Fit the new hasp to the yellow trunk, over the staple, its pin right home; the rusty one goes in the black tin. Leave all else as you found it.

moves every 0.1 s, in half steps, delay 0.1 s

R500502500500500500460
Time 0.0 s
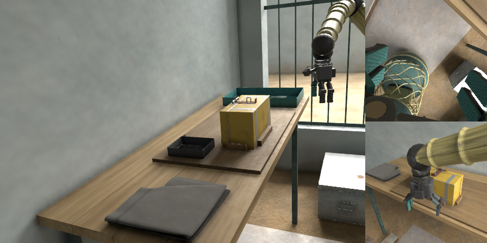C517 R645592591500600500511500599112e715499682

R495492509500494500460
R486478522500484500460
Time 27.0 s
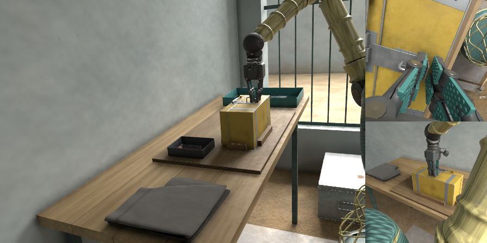C517 R576584596500600500590499456011e669477653

R499464507e518498509
R494468525500502500515e517504521
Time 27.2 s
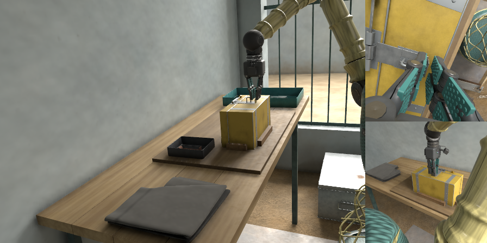C517 R576580596500600500590500456011e670476653

R483474553e516508532
R478484575e511514541
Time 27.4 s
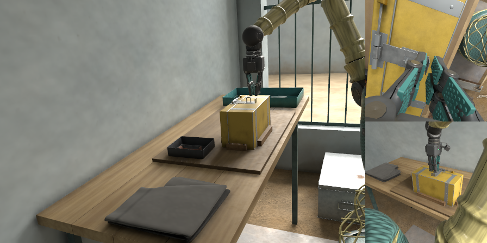C517 R575576599500600499589500455016e672476655

R475498586e507518546
R473512586e499520545
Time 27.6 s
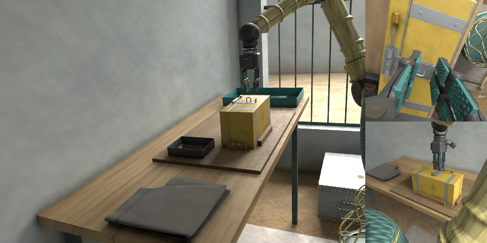C517 R573574607500600499589499455026e673478660

R474522584e496520542
R479530570503500501500e494518534
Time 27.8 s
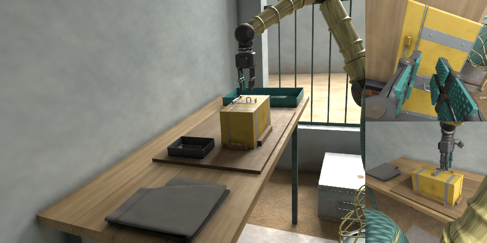C517 R570575617500600499589499455026e673480665

R486538549e491514522
R493538523e490510512
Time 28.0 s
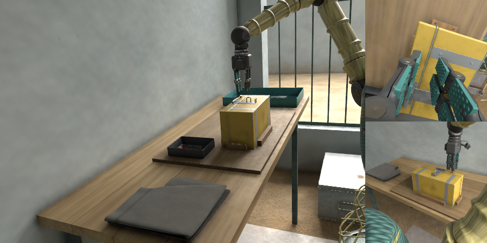C517 R567578625500600499589499455026e672483670

R498534505
R499522498
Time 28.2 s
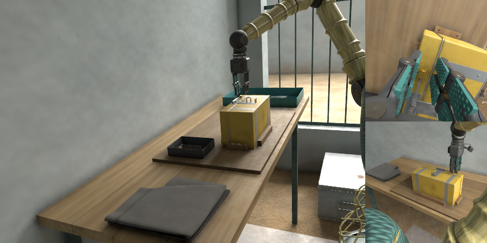C517 R566582628500600499589500455026e671484672

R501510497
hold
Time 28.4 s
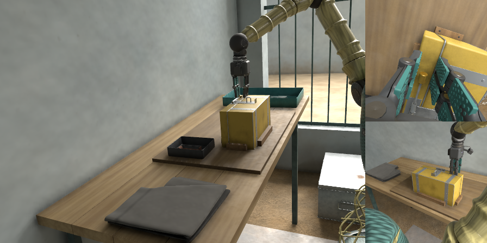C517 R566585628500600500589500455026e670485671

hold
hold
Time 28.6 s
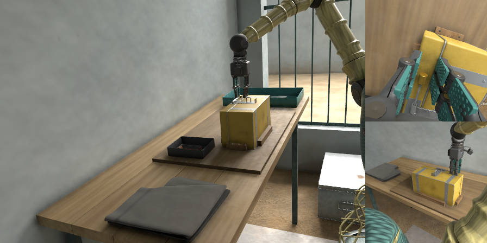C517 R566585628500600500589500455026e670484671

R499502498500500500474
hold
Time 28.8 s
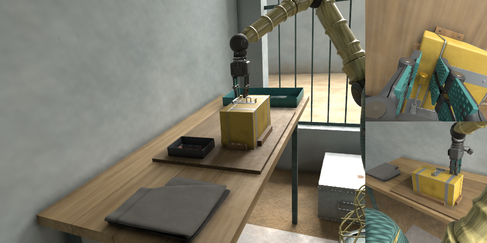C517 R566585628500600500589500455026e670484671

hold
hold
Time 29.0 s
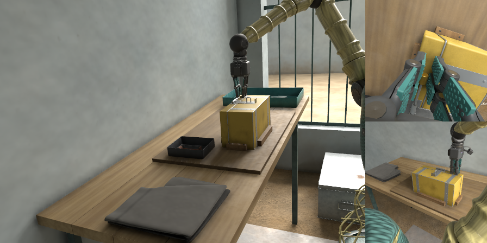C517 R566585628500600500589500455013e670484671

R500498496502500499500
R498496492504500498500
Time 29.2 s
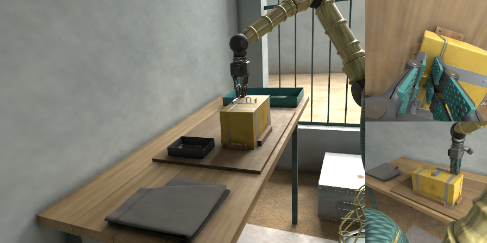C517 R566585628500600500589500455012e670484671

R493496486505500497500
R490498480
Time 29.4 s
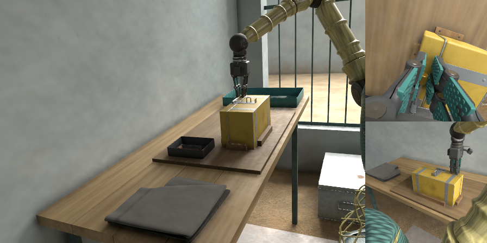C517 R566585628501600501589500455012e669484670

R490500474
R489500472
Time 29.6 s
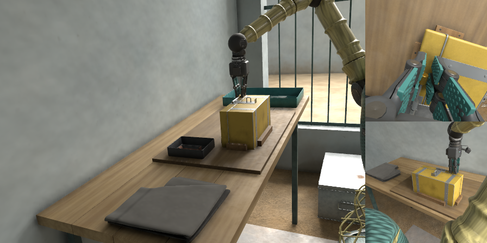C517 R565585627502600503589500455012e667483667

R487500473e484500485
R486500471e486500489
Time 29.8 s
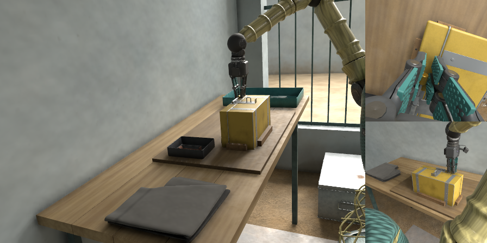C517 R563584623502600503589500455012e665482664

R489500477e488498488
R493500481e493498490
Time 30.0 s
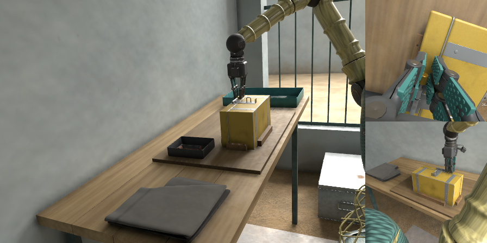C517 R562584621502600503589500455012e663483663

R497500488e497500495
Re502500499
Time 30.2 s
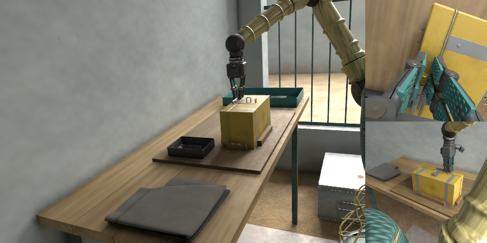C517 R561584618502600503589500455012e662482662

hold
hold
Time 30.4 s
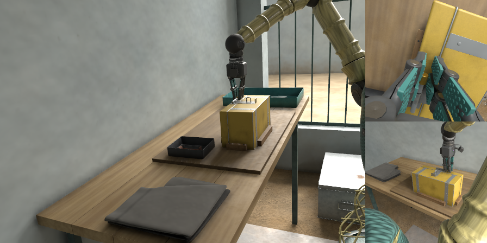C517 R561584618502600503589500455012e662482661

R501500497500500500514
hold
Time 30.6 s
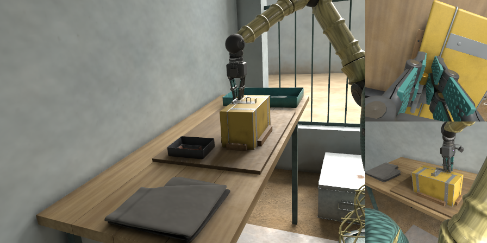C517 R561584618502600503589500455012e662482661

hold
hold
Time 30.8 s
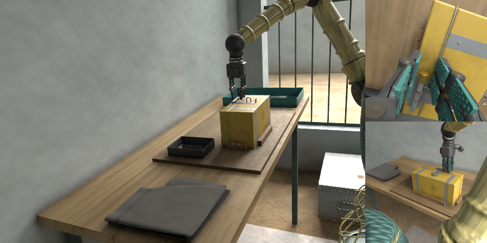C517 R561584618502600503589500455027e662482661

R499492498
R501474497
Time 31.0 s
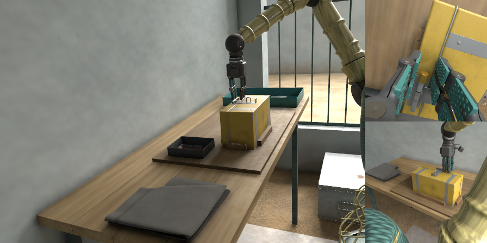C517 R561584618502600503589500455026e662482661

R506454490500500500540e521492498
R514438478498500501540e530488497
